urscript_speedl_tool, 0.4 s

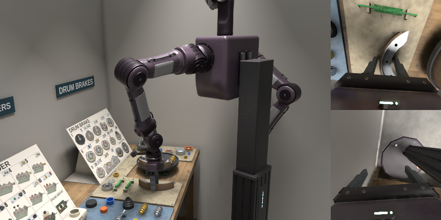R 447 775 1500, 1 100 1, 3 1 -100, 110. L -60 621 1167, 1 100 0, 19 0 98, 49. Base. Camera 1502, 0 24 97, 100 2 0

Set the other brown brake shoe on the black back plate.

speedl(in_tool([0.000, 0.000, 0.000, 0.00, 0.00, 0.00]), a=5) # right
rq_move(0) # right
speedl(in_tool([-0.002, -0.001, 0.005, -0.01, 0.02, 0.00]), a=5) # left
rq_move(203) # left
set_base([0.000, 0.000, 0.000])
